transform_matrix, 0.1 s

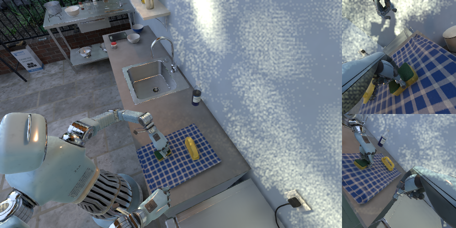R 536 85 1088, 1 0 -100, 42 91 0, 9, tips 17 65 127, 17 112 127, 6 69 82, -9 63 72, -21 61 62. L 412 341 940, 4 8 -100, -84 54 1, 17, tips 18 -61 127, 16 -119 127, 7 -69 77, -9 -63 67, -21 -61 59. Camera 647 7 1885, -25 54 -80, 92 38 -3
right matrix: -0.909 0.416 0.006 0.536 0.416 0.909 0.002 0.085 -0.005 0.005 -1.000 1.088; gripper: 0.009; thumb: 0.017 0.065 0.127; index: 0.017 0.112 0.127; middle: 0.006 0.069 0.082; ring: -0.009 0.063 0.072; little: -0.021 0.061 0.062
left matrix: -0.543 -0.839 0.045 0.412 -0.835 0.544 0.080 0.341 -0.092 0.006 -0.996 0.940; gripper: 0.017; thumb: 0.018 -0.061 0.127; index: 0.016 -0.119 0.127; middle: 0.007 -0.069 0.077; ring: -0.009 -0.063 0.067; little: -0.021 -0.061 0.059

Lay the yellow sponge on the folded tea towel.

right matrix: -0.909 0.417 0.006 0.537 0.417 0.909 0.002 0.085 -0.005 0.004 -1.000 1.088; thumb: 0.017 0.065 0.126; index: 0.016 0.112 0.127; middle: 0.007 0.069 0.082; ring: -0.009 0.063 0.071; little: -0.020 0.061 0.063
left matrix: -0.542 -0.839 0.043 0.412 -0.835 0.544 0.080 0.341 -0.090 0.007 -0.996 0.938; gripper: 0.045; thumb: 0.016 -0.040 0.127; index: 0.016 -0.142 0.127; middle: 0.007 -0.070 0.080; ring: -0.009 -0.063 0.069; little: -0.021 -0.061 0.061
